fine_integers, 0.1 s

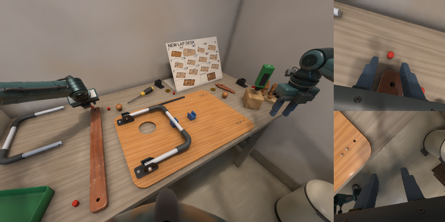R 507 -449 117, 0 -1 -100, -2 -100 1, 40. L 650 400 56, 56 32 -76, 51 -86 2, 39. Base. Head 0 40. Camera 114 0 457, 77 0 -64, 0 -100 0
50704,-44934,11721,31323,-334,46,3977,64971,39954,5553,-26975,-7518,-10004,3884,0,0,0,-3,6988

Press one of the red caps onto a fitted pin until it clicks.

50712,-44921,11717,31321,-333,43,3977,65324,40052,5100,-26979,-7522,-9983,3884,-1,12,1,0,6988
